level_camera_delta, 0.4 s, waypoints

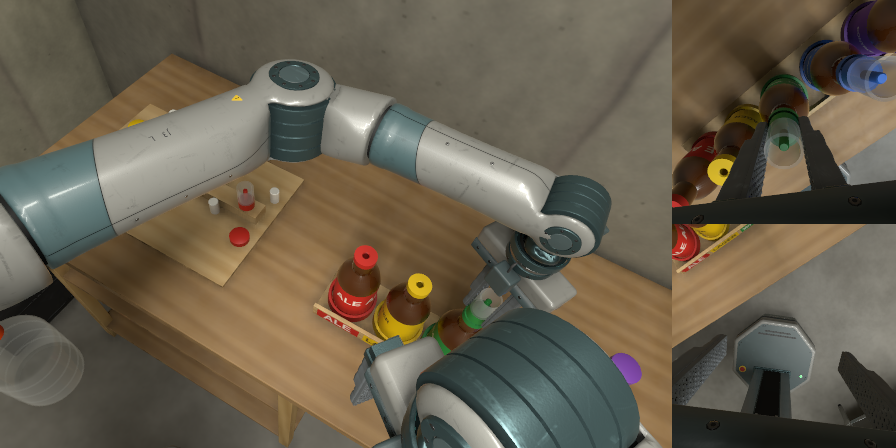R 101 461 40, 0 100 0, 37 0 -93, 128. L 293 639 277, 0 100 0, 51 0 -86, 34. Base. Camera 848, 9 83 55, 99 -10 0

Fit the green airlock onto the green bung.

R500500500 L500500500500500500523 B500500500
